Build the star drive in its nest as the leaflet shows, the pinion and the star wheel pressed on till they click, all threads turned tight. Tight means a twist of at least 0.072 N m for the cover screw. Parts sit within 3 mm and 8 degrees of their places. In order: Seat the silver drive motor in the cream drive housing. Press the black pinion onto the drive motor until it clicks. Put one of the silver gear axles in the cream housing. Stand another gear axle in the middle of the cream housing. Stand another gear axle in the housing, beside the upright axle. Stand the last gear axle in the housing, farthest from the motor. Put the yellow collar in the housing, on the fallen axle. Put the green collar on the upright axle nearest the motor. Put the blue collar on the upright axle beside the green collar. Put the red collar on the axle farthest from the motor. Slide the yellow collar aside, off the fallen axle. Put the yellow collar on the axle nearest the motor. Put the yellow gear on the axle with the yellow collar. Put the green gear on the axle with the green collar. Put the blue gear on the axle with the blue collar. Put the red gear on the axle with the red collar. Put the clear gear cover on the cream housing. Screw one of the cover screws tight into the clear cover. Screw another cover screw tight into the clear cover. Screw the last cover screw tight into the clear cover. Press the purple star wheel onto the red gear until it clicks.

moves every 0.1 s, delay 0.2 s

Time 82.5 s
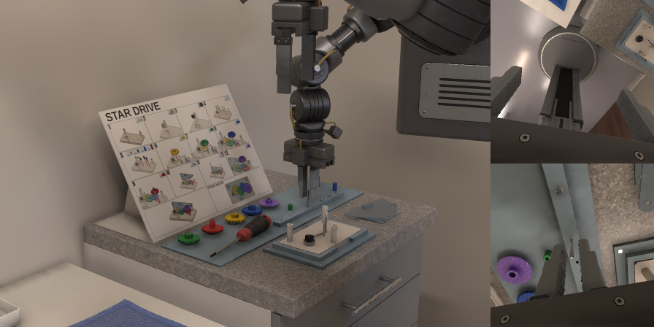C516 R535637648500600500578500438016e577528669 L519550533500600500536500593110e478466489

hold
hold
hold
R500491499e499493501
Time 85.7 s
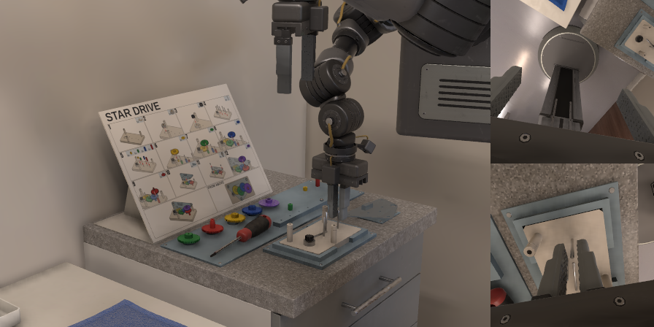C516 R548636612500600500578500438013e564536663 L519550533500600500536500593110e479466489

hold
hold
R500491500
R500481501500500500509
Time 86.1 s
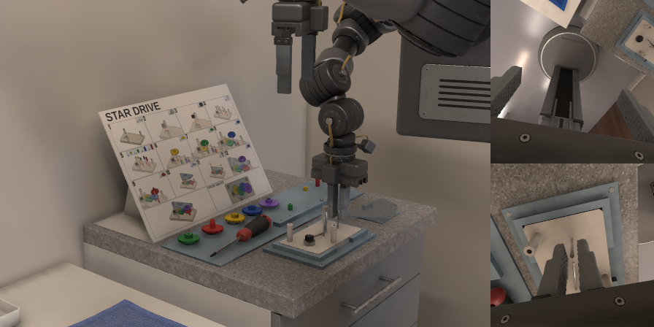C516 R548636611500600500578500438013e564536663 L519550532500600500536500593110e479466489

R499469507
R497463516
R494475533e526472516
R493493548e537481517
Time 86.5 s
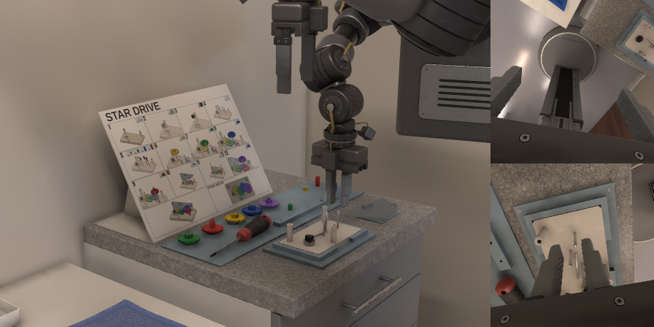C516 R547626613500600500578500438022e565531664 L519550533500600500536500593110e479466489

R492507556e540489516
R491512557
R490513557
R491513556
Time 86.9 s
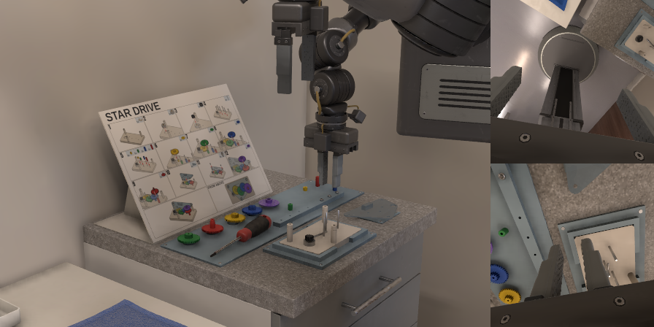C516 R545624633500600500578500438022e578523670 L519550533500600500536500593110e479466489

R491512555
R491512555
R490513556
R490513556e493503498
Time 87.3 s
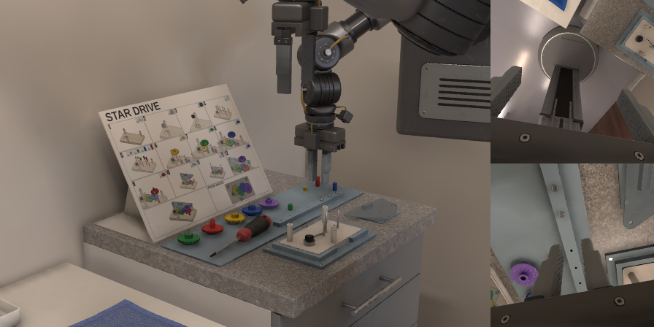C516 R541629656501600500579499438022e586523672 L519550532500600500536500593110e478466489

R490513553e487505497
R491512548e485508496
R495514533e488509495
R497515517
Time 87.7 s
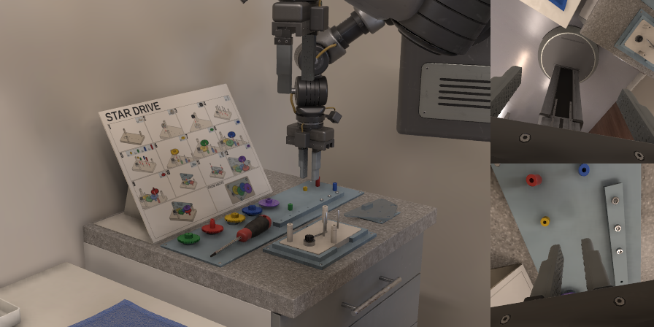C516 R538635678500600499578499438022e584524672 L519550533500600500536500593110e478466489

R500511506
hold
R500500500
hold
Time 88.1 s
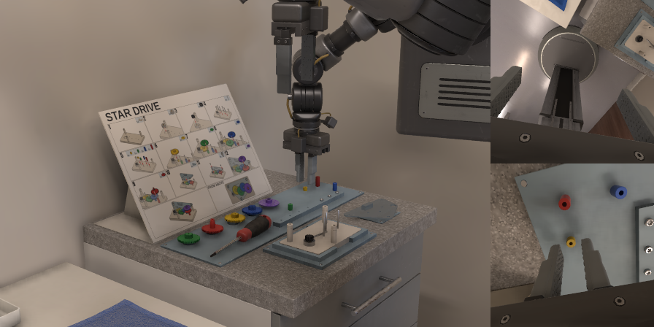C516 R536640685500600500579500438022e579528670 L519550533500600500536500593110e478466489

hold
R500504500
R499509500
R499512500
R499511500
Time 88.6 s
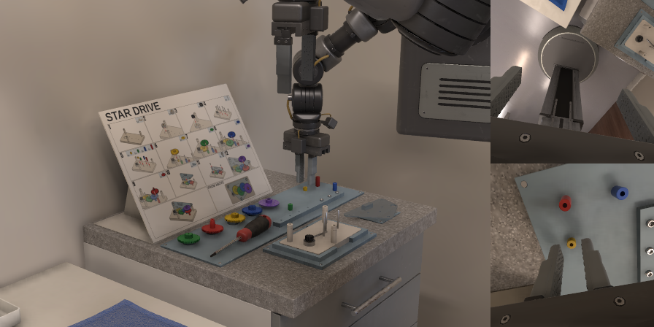C516 R537641686500600500578500438022e579529670 L519550533500600500536500593110e478466489

R501507500
hold
hold
R500499500500500500477
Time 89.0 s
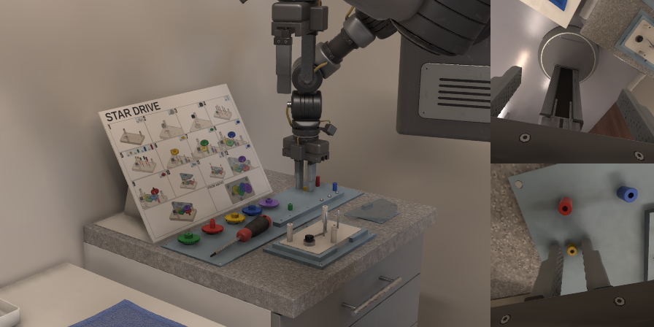C516 R536645686500600500578500438022e577532669 L519550533500600500536500593110e478466489

hold
hold
R500500499
hold
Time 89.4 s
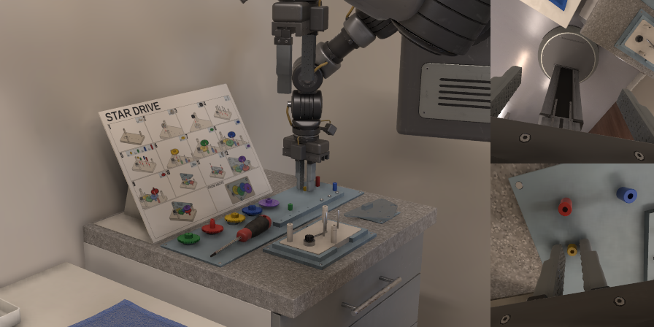C516 R536645686500600500578500438012e577532669 L519550533500600500536500593110e478466489

hold
hold
hold
R500492499
R500484497
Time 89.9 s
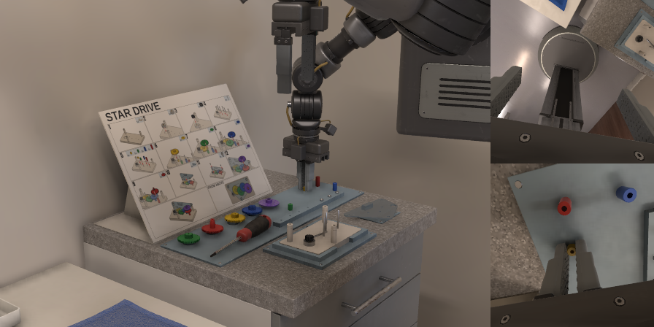C516 R536645685500600500578500438010e577532669 L519550533500600500536500593110e478466489

R499477485
R498475471
R498481457
R498489449e500494501
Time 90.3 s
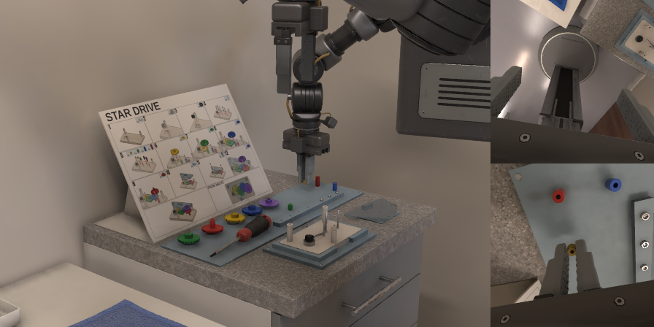C516 R536638682500600500578500438010e580528670 L519550533500600500536500593110e478466489

R497494446e494497499
R496495445e491498498
R497495446
R497494446
